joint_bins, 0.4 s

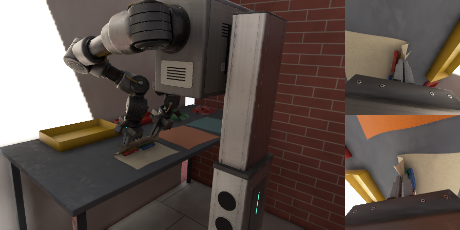R joints 79 2 -128 123 -73 -55 124, 384 -86 59, 44 11 -89, -90 0 -44, 6. L joints 80 1 -129 123 -72 -55 125, 384 84 58, 44 -11 -89, 90 0 44, 2. Torso joints 805. Base. Camera -392 718 448, 62 -75 -25, -76 -64 4

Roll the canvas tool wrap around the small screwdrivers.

119 128 121 128 129 107 130 12 119 129 122 128 130 109 128 0 128 128 128 128
